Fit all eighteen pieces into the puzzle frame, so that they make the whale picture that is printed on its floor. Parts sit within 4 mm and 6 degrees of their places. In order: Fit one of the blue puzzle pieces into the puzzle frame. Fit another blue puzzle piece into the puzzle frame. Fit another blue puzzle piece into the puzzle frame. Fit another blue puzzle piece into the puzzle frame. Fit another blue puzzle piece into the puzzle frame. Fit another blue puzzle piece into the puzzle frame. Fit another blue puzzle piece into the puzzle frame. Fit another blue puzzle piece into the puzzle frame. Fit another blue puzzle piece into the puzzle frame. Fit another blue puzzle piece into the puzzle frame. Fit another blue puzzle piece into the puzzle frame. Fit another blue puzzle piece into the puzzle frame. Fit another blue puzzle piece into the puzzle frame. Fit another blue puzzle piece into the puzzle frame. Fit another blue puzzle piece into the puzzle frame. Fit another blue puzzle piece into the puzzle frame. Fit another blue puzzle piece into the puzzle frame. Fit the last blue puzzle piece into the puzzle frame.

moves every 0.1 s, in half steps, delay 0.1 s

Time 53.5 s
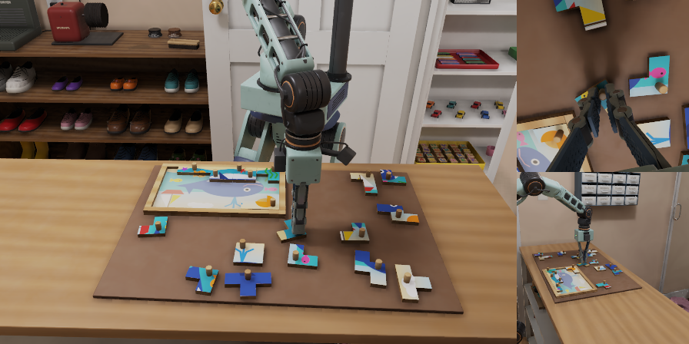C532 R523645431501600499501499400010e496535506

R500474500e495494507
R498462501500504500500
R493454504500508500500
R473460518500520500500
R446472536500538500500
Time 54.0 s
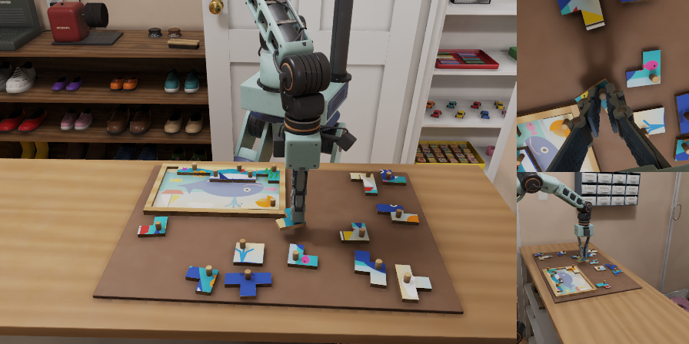C532 R522636432501600499496499400010e495532509

R423486554500556500500
R408494564503570500500
R400498568503574500500
R397500568502576499500
R400500568500576500500
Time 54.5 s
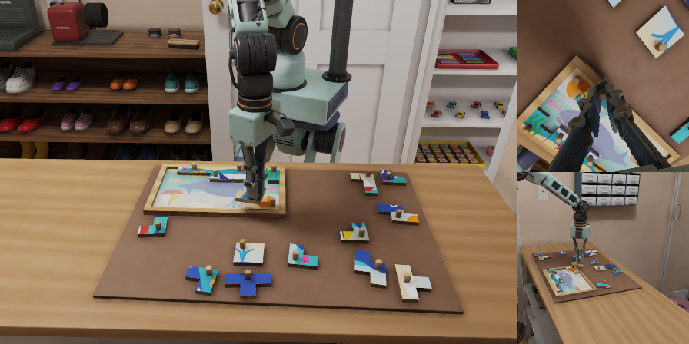C532 R499633448501600499441500419010e491520523

R399500570501576502500
R399500570501576502500
R400500568500574500500
R400500568500574500500
R399500570502576499500
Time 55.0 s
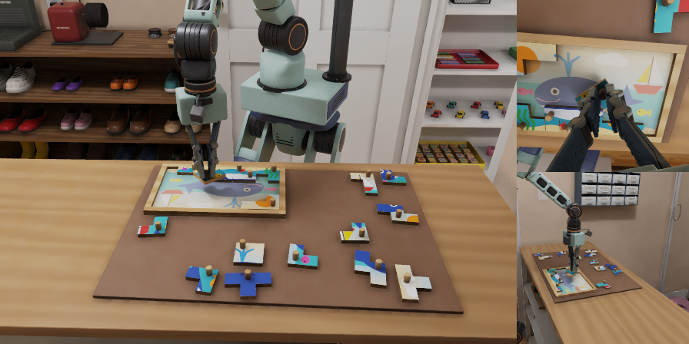C532 R471633467500600499402500480010e489513537

R406500563503570500500
R414504559501564502500
R437514544501548502500
R467528523501524502500e480510499
R488534505501508502500
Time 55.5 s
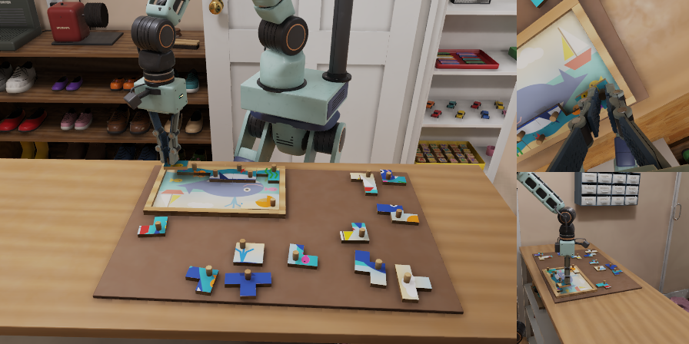C532 R449635483500600499406501535010e486512543

R498526501
R502512499
hold
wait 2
R501502502
R500506503
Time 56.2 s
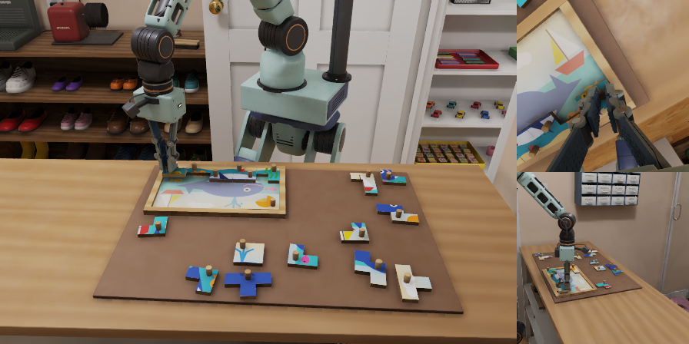C532 R449640483500600500407500536010e483514541

R500510503
R498514501
R498512501
R498510501
hold
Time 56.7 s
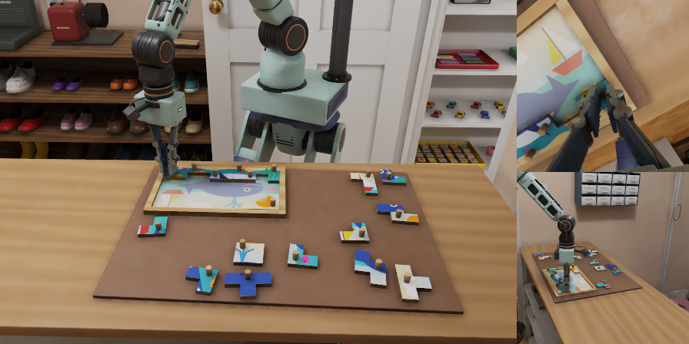C532 R449643483500600500407500536010e482515541

hold
hold
R500500500500500500514
hold
hold
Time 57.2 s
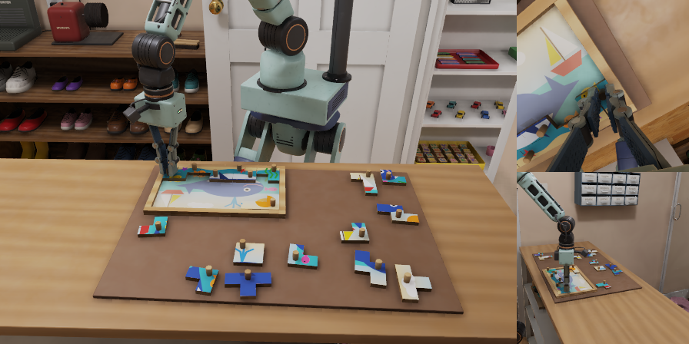C532 R449644483500600499407500536017e482515540

hold
hold
hold
R500490500
R500472500
R506462500
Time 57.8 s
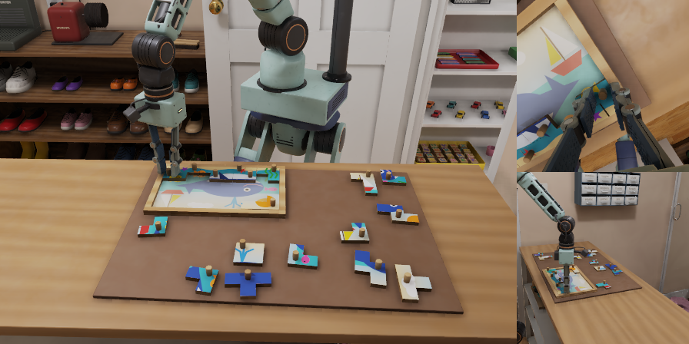C532 R449643483500600500407500536024e482514541

R514466501500494500500
R537474500500484500500
R568484499500472500500
R594492501500460500500
R612498501500452500500
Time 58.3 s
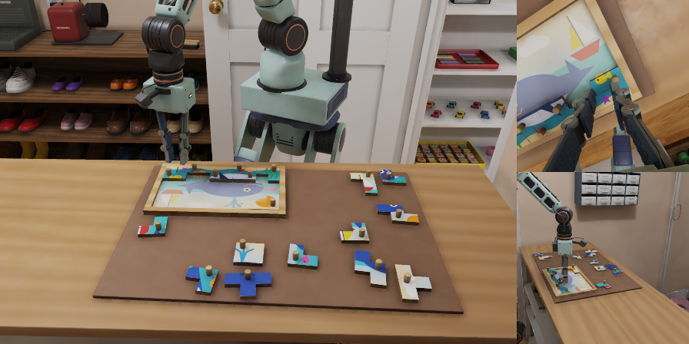C532 R457635483500600499403500525024e489510545

R620500501502448499500
R625502500502446499500
R622502500502446499500
R623500501500446497500
R622500500499448498500
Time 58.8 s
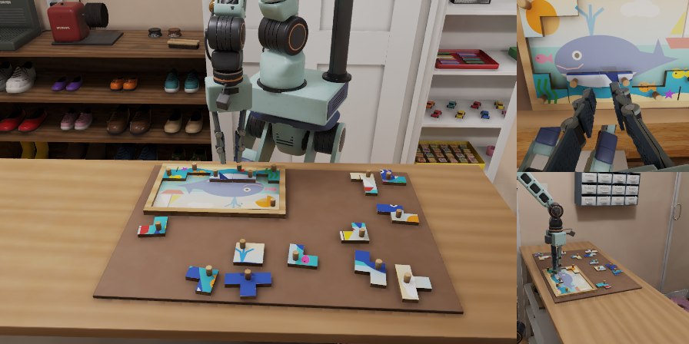C532 R490635483499600500403499476024e501505548

R623500501500448500500
R620500501502448499500
R623500499500446497500
R625500500500446497500
R622500500502448499500e509510468
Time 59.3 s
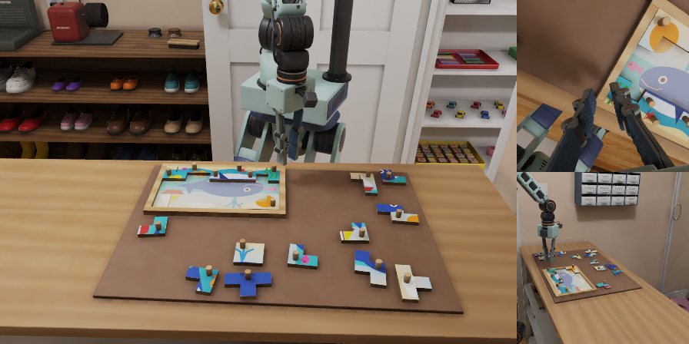C532 R524635483500600499427499432024e509504546

R622502500502448499500e510514457
R622506500500448497500
R618510501500450497500
R603516500499454498500
R578516498499466498500
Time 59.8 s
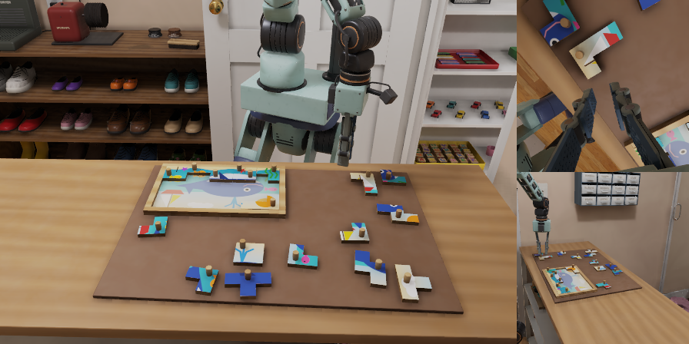C532 R557636483500600500469500405024e514508534

R550514499500478497500
R524508500500490497500
R508504501
R503500500500500500500
hold
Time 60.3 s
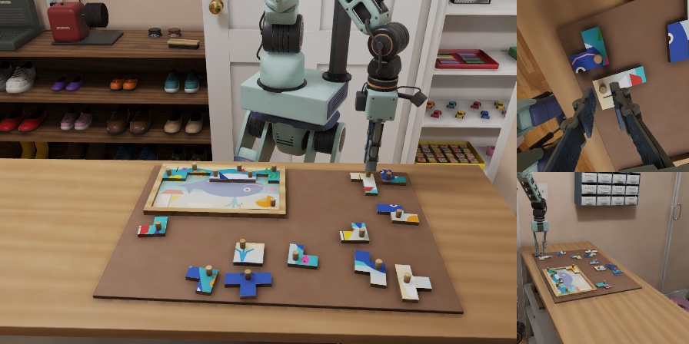C532 R570639483501600500487500401024e517512527

hold
R497514500
R499528498
R500528500
R500520500
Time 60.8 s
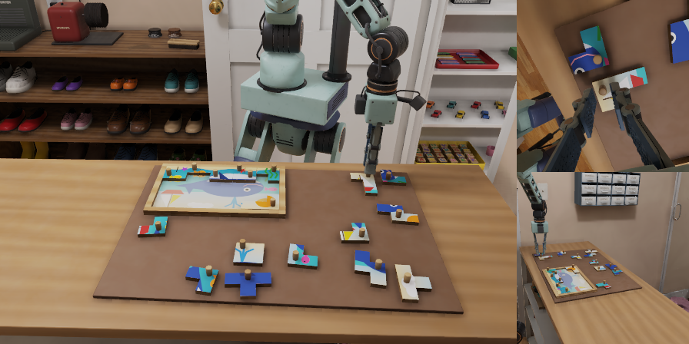C532 R570642483501600500487500401024e518513525

R498512501
hold
hold
hold
R500498500500500500476
hold
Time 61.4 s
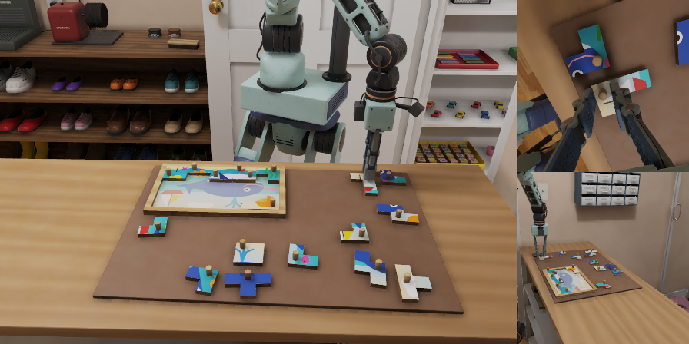C532 R569645483501600500487500401024e519514523

hold
hold
hold
hold
R500492500
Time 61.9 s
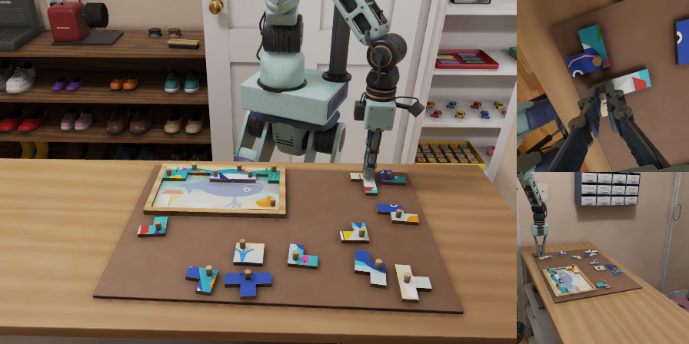C532 R569644483501600500487500401010e518514523

R500476500
R497462500500502500500
R493456498500506500500
R471460494500522500500
R440472486500544500500
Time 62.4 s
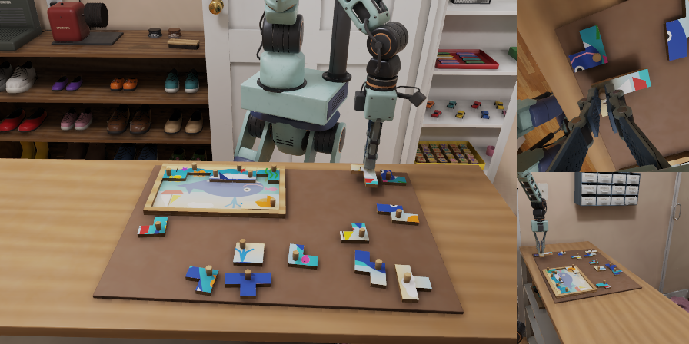C532 R568636483501600500483500401010e517510531

R414486480500562500500
R395496474500576500500
R389498472500582500500
R384500474500586500500
R387500474501584502500
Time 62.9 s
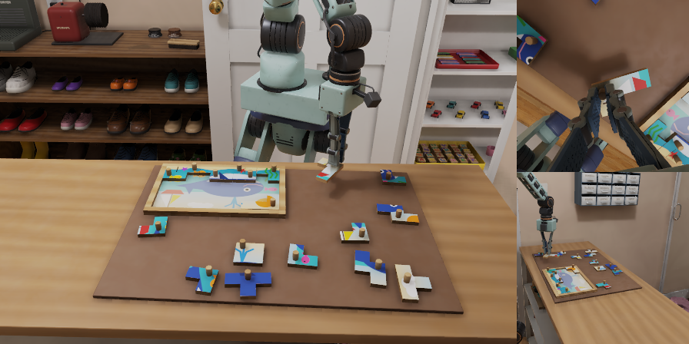C532 R545633477501600499431500427010e512507538

R386500472501584502500
R389500472500580503500
R387500474500582503500
R387500474498584501500
R386500472498586501500
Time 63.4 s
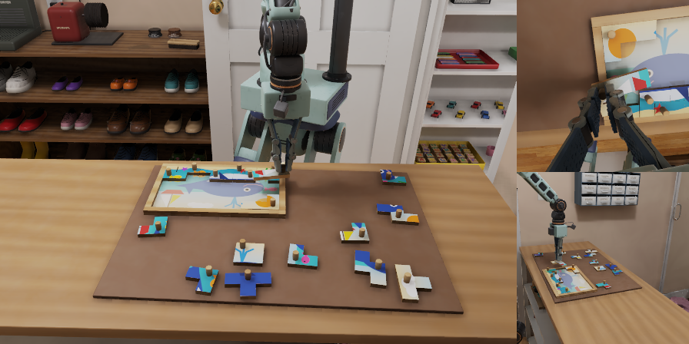C532 R514633470501600500400501498010e507507538

R386500472500582500500
R386498472500584500500
R387500474500584503500e466520476
R387500474500584503500
R389500472498582501500
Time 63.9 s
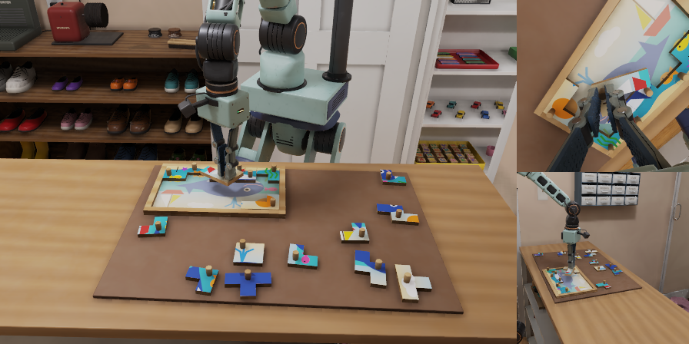C532 R482633463501600500430500571010e498512533

R389500472498582501500
R393502474498578501500
R405506476498570501500
R432516482498552501500
R465530490501526502500
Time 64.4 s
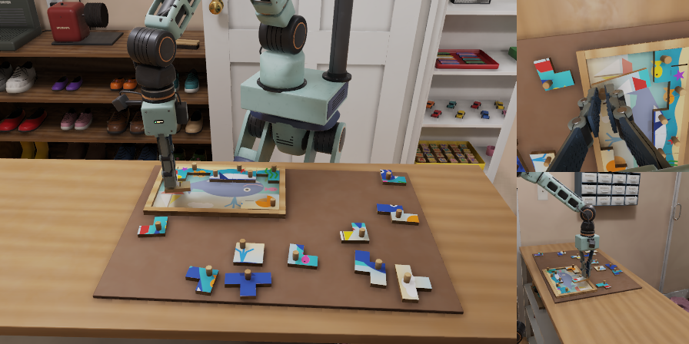C532 R452634456501600500497500600010e489521524

R489532496500510503500
R497524500
R500512500
hold
hold
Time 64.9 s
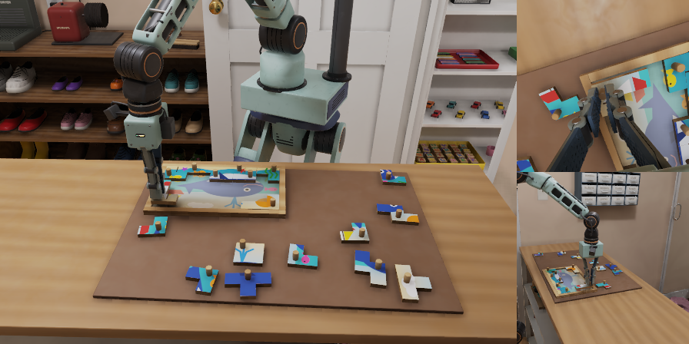C532 R448640455500600499510501599010e487525520

hold
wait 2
R501502502
R500506500
R500510500
R497514500
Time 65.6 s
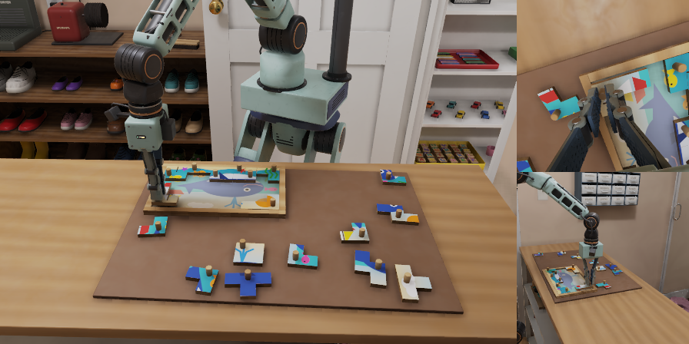C532 R448641455500600499510501600010e487525520

R497512500
R497510497
hold
hold
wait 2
R500502500502500499514
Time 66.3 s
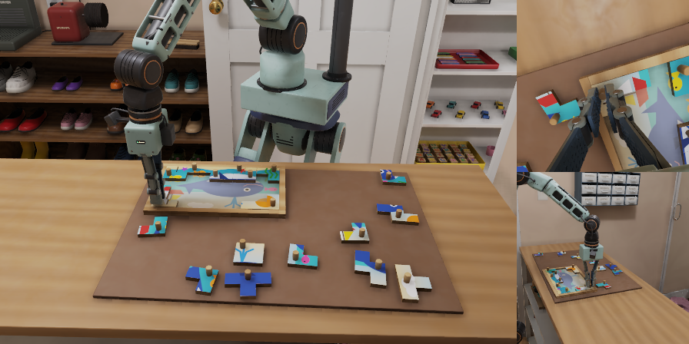C532 R447643455500600499510501600010e486526519

hold
hold
hold
R500490500
R500472500
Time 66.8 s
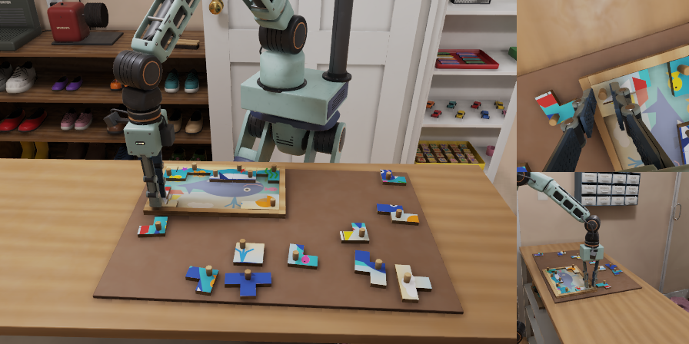C532 R447644455501600500510500600024e486527519

R500462494
R502466487500498500500
R505476469500496500500
R511490445500496500500
R515504429500494500500
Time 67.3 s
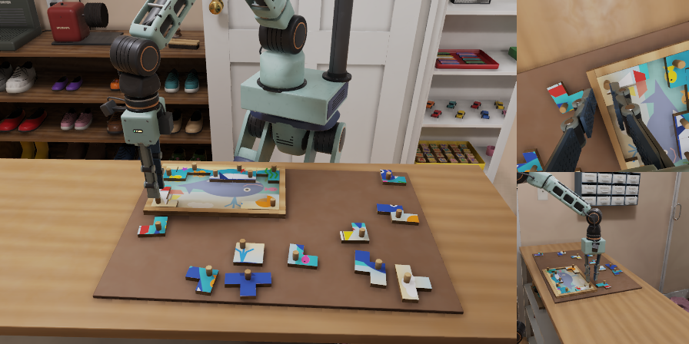C532 R448636452500600500508500600024e487525519

R515514423500494500500
R513516436498494501500
R507516457
R503510479
R501504492
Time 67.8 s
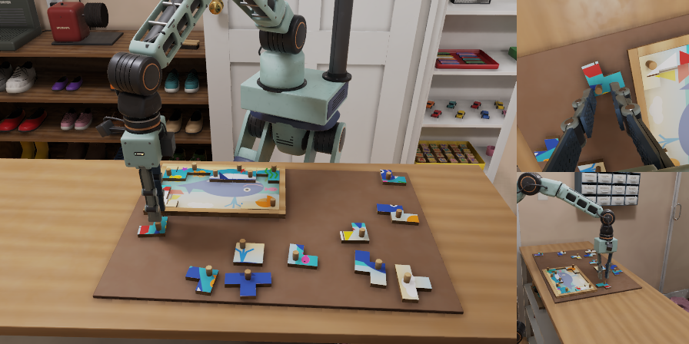C532 R451639434500600500504500600024e487537508

hold
hold
hold
R498512501
R498526501
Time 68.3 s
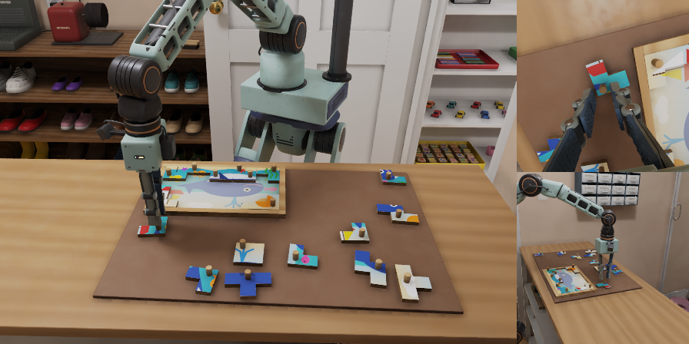C532 R451639433500600499504501600024e487537508

R500530500
R500522500
R500510500
hold
hold
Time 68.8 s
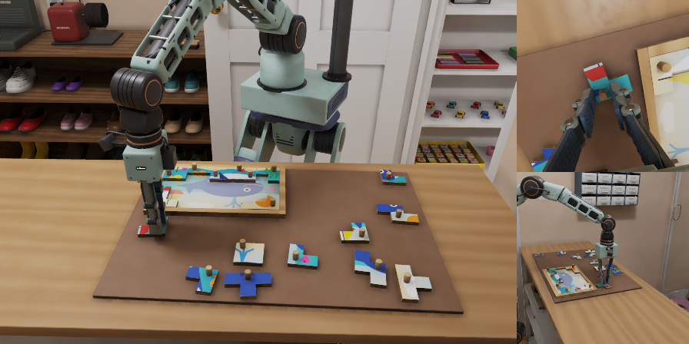C532 R451645434500600499504501600024e486539507

R500500500500500500476
hold
hold
hold
hold
hold
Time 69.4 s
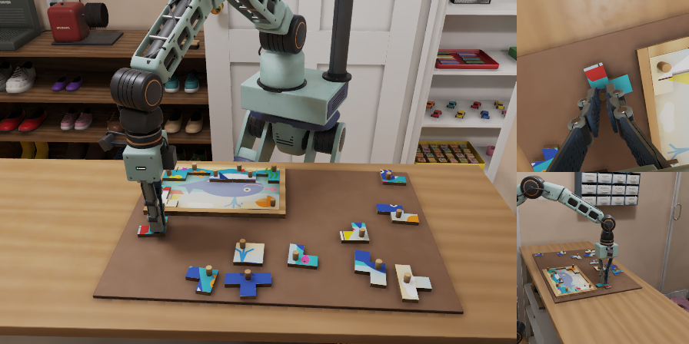C532 R451645434500600499504501600011e486539507

R500496500
R500482500
R501468502500498500500
R501458507500494500500
R500456516500484500500
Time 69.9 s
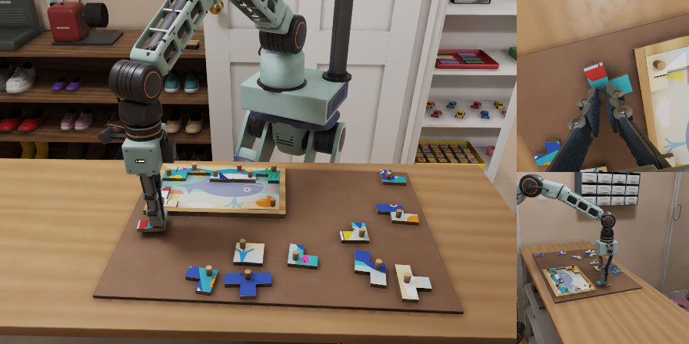C532 R451639434500600499502501600010e487536509

R503466540502460499500
R505480567502434499500
R508490588500414500500
R509496598500402500500e486442578
R510500603502398499500e485450580
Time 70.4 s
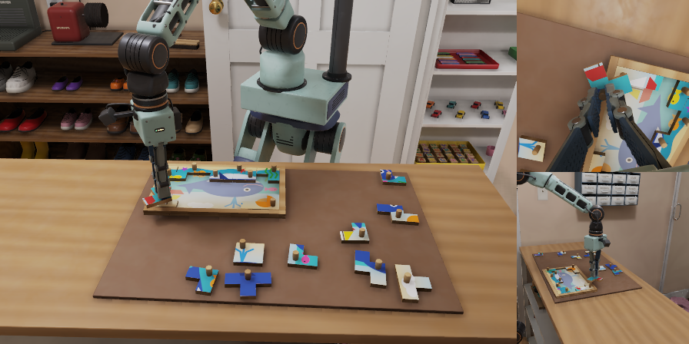C532 R453634450500600499449501586010e487525520

R509500601502398499500e490456577
R511502591502408499500e495464568
R509506577503422500500
R504520547503450500500
R501532520502478499500
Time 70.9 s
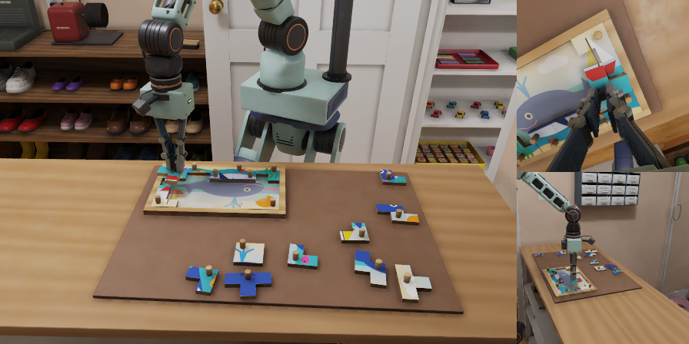C532 R455635474500600499402500520010e485514540

R500532506502492499500
R498520501
hold
hold
hold
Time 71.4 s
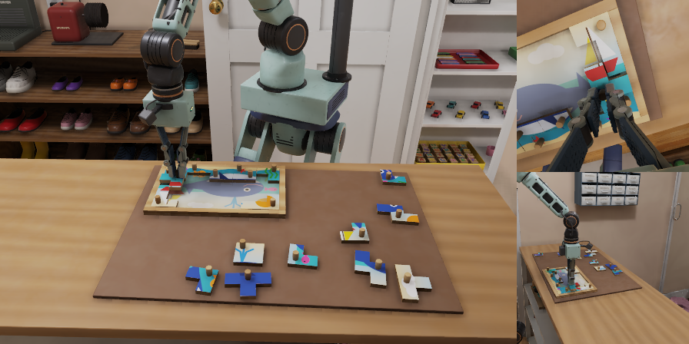C532 R455640476501600500401501514010e483515539

R500502500
R500506500
R500510500
R500514500
R500512500
R498510501
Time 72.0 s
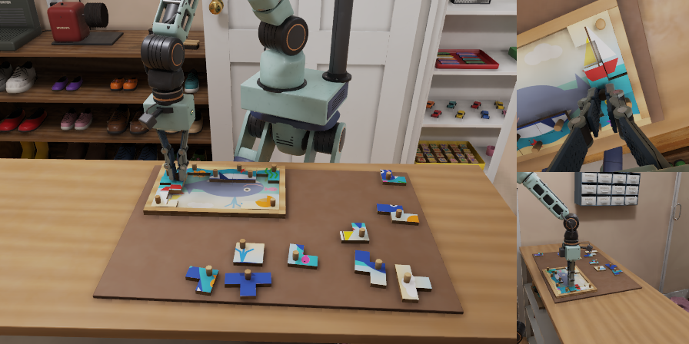C532 R455643476501600500401501514010e482516538

hold
hold
R500500500
hold
R500500500500498500513
hold
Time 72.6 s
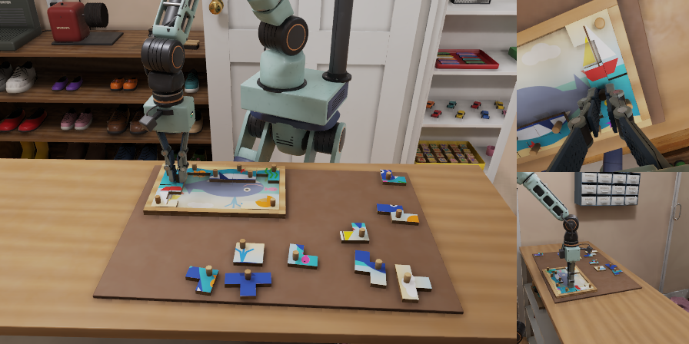C532 R455643476501600500401501514011e482516538

hold
hold
R500496500
R500482500
R502466499500502500500
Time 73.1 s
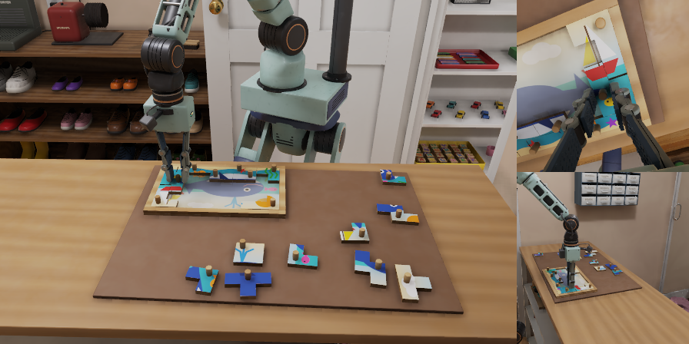C532 R455643476501600500401501513024e482516538

R503462492500506500500
R506470479500510500500
R516480452498520501500
R527488424498534501500
R535496400498544501500
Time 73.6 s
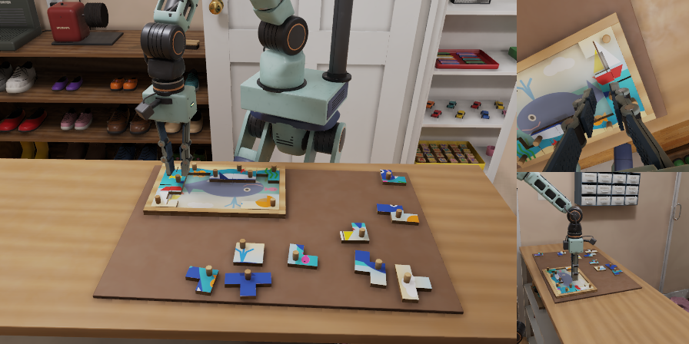C532 R458635468500600499403500525024e485514538

R539500389498550501500
R541500385497550500500
R539500384496550501500
R538500385497552503500
R541500385497552503500
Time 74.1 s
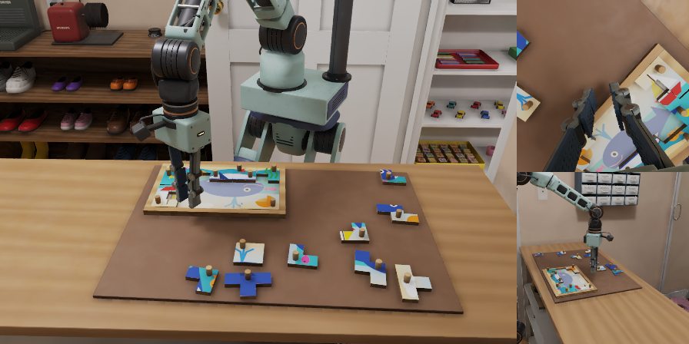C532 R468634438499600498425500566024e489525518

R539506386497550503500
R539510386497550503500
R534514399497544503500
R527514415497538503500
R519514436496528501500
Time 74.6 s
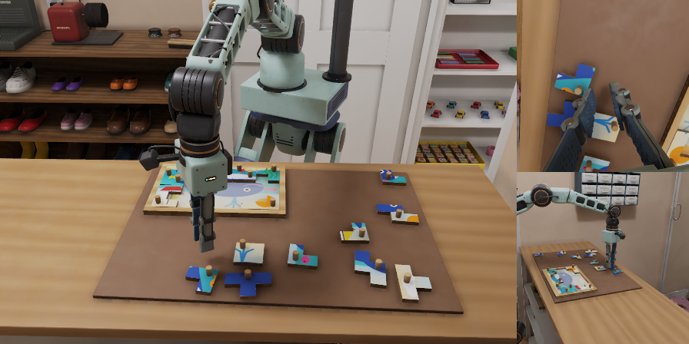C532 R478637409496600499462499592024e498549496

R513512460496516501500
R503506482497508500500
hold
hold
hold
